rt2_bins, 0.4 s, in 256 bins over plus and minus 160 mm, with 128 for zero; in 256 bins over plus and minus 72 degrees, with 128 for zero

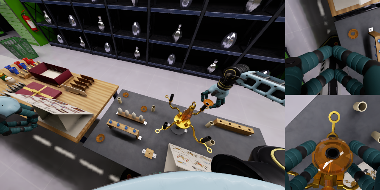R 398 -476 253, -1 1 -100, -94 -34 0, 43, tips 19 -29 131, 19 30 131, -19 28 131, -19 -28 131. L 341 370 399, 0 0 -100, 67 -75 0, 0, tips 19 6 130, 19 -7 131, -19 -4 130, -19 9 130. Base. Head -10 50. Camera 128 -14 737, 63 -11 -77, -17 -98 0

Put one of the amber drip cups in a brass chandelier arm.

0 128 128 94 128 128 128 191 128 128 128 128 128 128 128 128 128 128 128 128 128 128 128 128 128 128 255 128 128 128 128 128 128 128 128 128 128 128 128 128 128 128 128 128
